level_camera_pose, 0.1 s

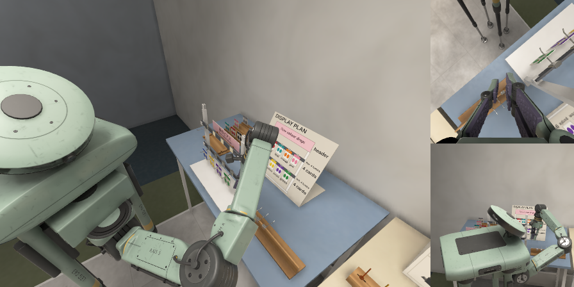R 54 561 469, -27 96 2, 19 3 98, 14. Base. Camera 747, -4 60 80, 100 7 0
R513640367473596502519503598014 B500500500

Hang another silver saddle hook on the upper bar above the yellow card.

R521641367469595493489503599014
